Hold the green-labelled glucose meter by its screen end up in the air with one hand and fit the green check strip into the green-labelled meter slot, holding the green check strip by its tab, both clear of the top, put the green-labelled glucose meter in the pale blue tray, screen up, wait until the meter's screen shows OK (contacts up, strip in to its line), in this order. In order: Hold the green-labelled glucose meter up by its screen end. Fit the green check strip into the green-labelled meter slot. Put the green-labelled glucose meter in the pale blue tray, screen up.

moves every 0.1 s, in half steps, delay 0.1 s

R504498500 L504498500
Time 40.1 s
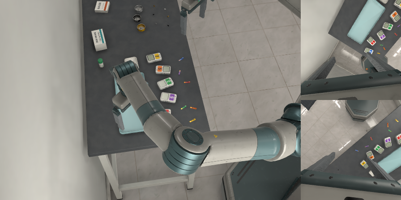C557 R540803548500600500434500425128e624751556 L475790420500600500566500575128e518711347

L503496499
L501496496
L499494491502498501500
L497494484502496501500
L494492476504494501500
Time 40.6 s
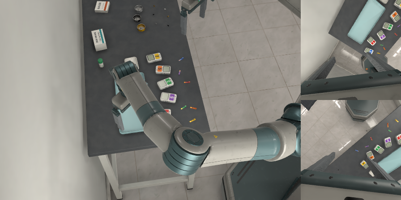C557 R540803548500600500434500425128e624751556 L474790419500600501566500575128e518711346

L492492469504492500500
L489490462506490500500
L489490455508488501500e510512461
L487492448509488499500e513516454
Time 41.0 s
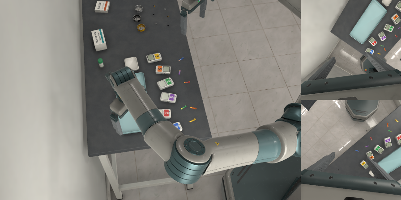C557 R540803548500600500434500425128e624751556 L472789414500600504562497578128e519713341

L489494443509486499500e514520450
L489498438511486498500e514528445
L489500438513484499500
L490506436514484497500
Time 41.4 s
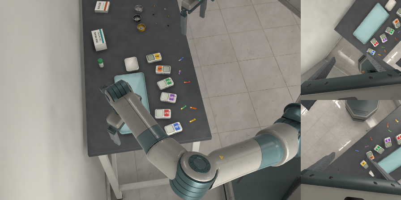C557 R540803548500600500434500425128e624751556 L470789404500599510556491583128e522717332

L492510435515484495500e516550440
L495518438517484494500e518552441
L498524442517484494500
L501530447520484493500
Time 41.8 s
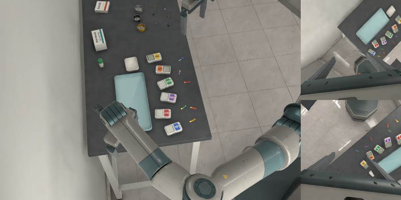C557 R540803548500600500434500425128e624751556 L468791393502598520547482586128e526725320

L504538455521486491500e513582447
L507546464523488489500e514588452
L510552478524490488500
L514556492524492488500
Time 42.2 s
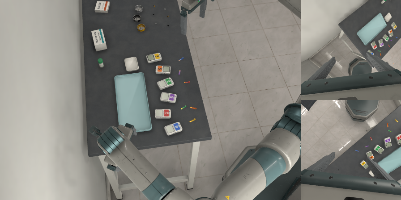C557 R540803548500600500434500425128e624751556 L468797387504595531540470587128e529740309

L518560509525494486500e500606483
L521564525526498486500e496606492
L524564543527500485500e494608504
L527562559527504485500e489612517
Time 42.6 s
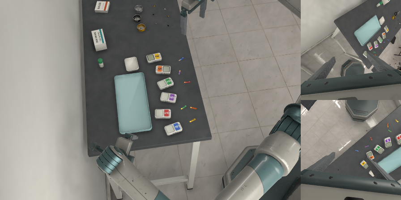C557 R540803548500600500434500425128e624751556 L470809388511588547533452581128e530760305

L530558580526508486500
L534558596528514489500
L533556606526520493500e472618562
L531558612526530499500e467608575
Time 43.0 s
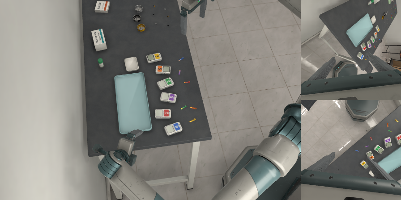C557 R540803548500600500434500425128e624751556 L474819401521578559532437571128e527778309

L529562616522538508500e464592585
L530566620522548517500e460580594
L532566621519554522500e460566600
L535562624520558527500e457554608
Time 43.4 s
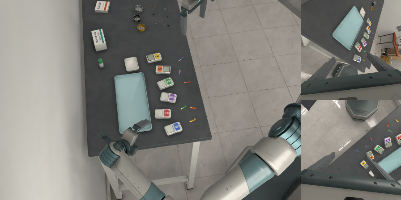C557 R540803548500600500434500425128e624751556 L479830421532571563550431552128e522794322

L540556628519560529500e459542611
L541548629519562530500e459530615
L544538628518562532500e460520619
L545530626517564534500e461506620
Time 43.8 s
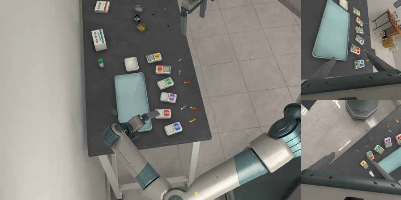C557 R540803548500600500434500425128e624751556 L485840443543570557574437522128e515802340

L546522622517564534500e463496623
L544516617517562534500e466488620
L542508610515562535500e471482617
L541504603513560535500e476476615
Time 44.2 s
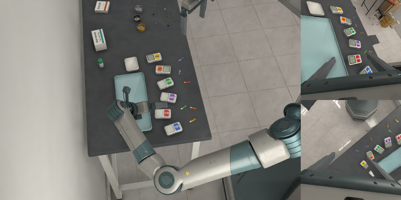C557 R540803548500600500434500425128e624751556 L492845463549574547587452485128e509802359

L539498596511560534500e479466612
L534496587511558534500e482458606
L530492580509556533500e486454601
L525488571507552533500e490454595
